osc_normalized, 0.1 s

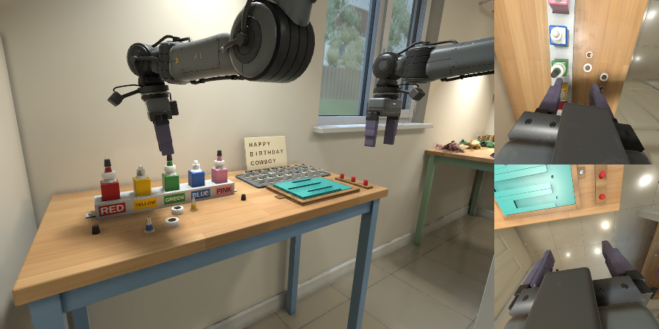R 220 -250 180, 0 0 -100, 0 -100 0, 94. L 470 306 166, -2 -14 -99, -99 17 0, 54. Base. Camera -165 485 269, 81 -55 -22, -56 -83 2

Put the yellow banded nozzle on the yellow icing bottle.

[0.000, 0.000, 0.000, 0.000, 0.000, 0.000, -1.00, -0.070, -0.083, -0.102, 0.042, -0.010, -0.035, -0.14, 0.000, 0.000, 0.000]
